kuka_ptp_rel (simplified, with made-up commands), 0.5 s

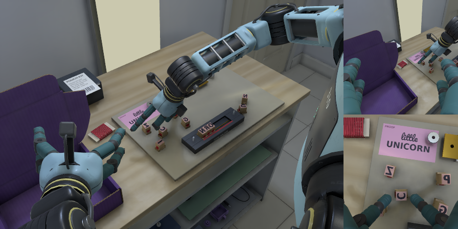R joints 59 44 -83 108 -140 79 -8, 503 -171 75, 40 -10 -91, -24 -97 0, 112, tips 19 -89 118, 19 89 118, -19 22 131, -19 -23 131. L joints -1 49 8 131 -91 55 -124, 466 165 319, 54 -77 -34, -83 -54 -12, 112, tips 19 66 131, 19 -66 131, -19 -66 131, -19 66 131. Torso joints 706. Base. Camera 172 415 720, 32 -65 -68, -89 -45 1

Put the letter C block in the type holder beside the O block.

R: PTP_REL {A1 -1.92, A2 -1.04, A3 -1.54, A4 -2.47, A5 -2.81, A6 -2.64, A7 0.27}
